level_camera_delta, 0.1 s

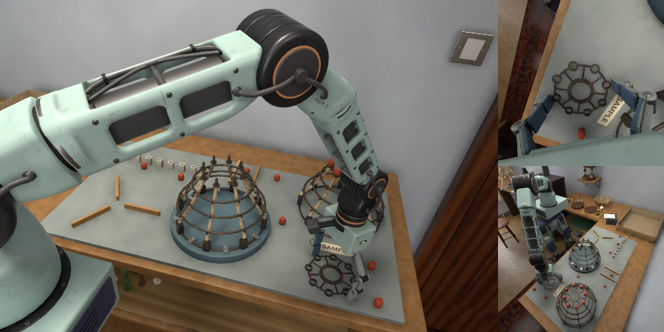R 250 668 536, 0 100 0, -47 0 88, 126. Base. Camera 686, 5 57 82, 100 -8 0

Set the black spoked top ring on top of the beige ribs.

R500491500500500500494 B500500500
